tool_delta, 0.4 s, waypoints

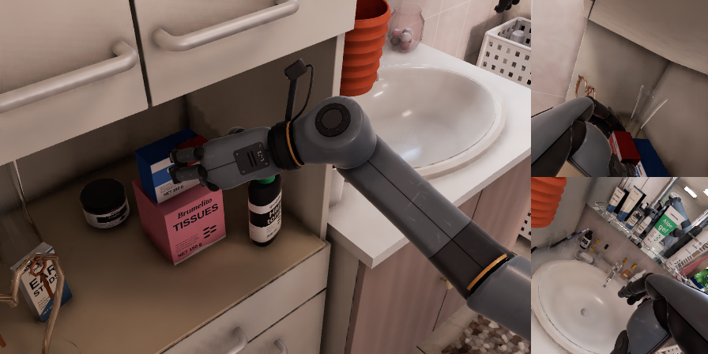R 447 342 823, 0 100 0, -62 0 78, 96, tips 17 -13 122, 29 106 124, 6 107 125, -18 107 121. L -104 445 586, -56 50 66, 76 0 65, 40, tips 16 -18 124, 26 -75 125, 6 -75 124, -14 -42 56. Camera 681, -1 64 77, 100 1 0

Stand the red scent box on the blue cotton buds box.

R500500500 L513499526498502500485t502490498i500506499m500505499r500499500
